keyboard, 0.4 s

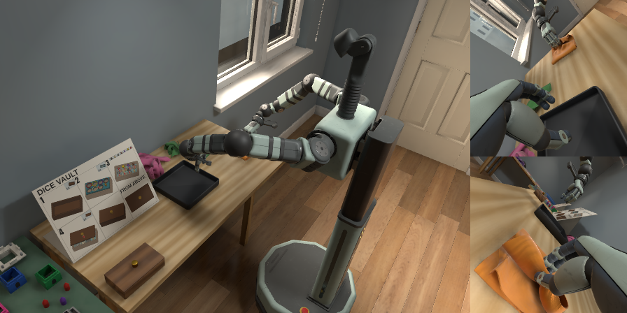R 150 1163 1595, -24 93 -30, -61 -38 -70, 1, tips 14 33 103, 18 46 105, 4 46 105, -10 40 102. L -71 1051 1258, 2 100 8, -25 8 -96, 44, tips 13 -11 104, 20 -68 105, 5 -68 105, -9 -34 55. Base. Camera 1194, 5 62 79, 100 -8 0

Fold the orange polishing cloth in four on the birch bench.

R> d2 f1 w3 x1 L> x1
